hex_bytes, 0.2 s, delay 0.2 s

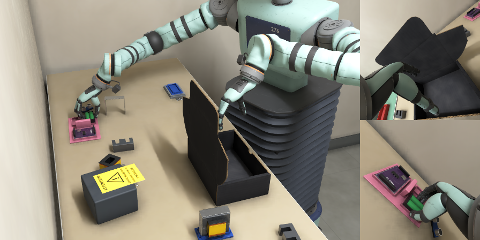R -320 720 1216, 0 100 0, -97 0 -26, 27, tips 12 20 104, 17 59 105, 4 60 105. L 136 567 942, 0 100 0, 76 0 65, 81, tips 13 10 103, 18 -89 104, 3 -89 105. Base. Camera 1542, 0 52 86, 100 1 0

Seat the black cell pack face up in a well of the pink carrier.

8018047F2800800800A667FA78A81480285680D800828806800800800800800800000800800800800800800800800800800800800
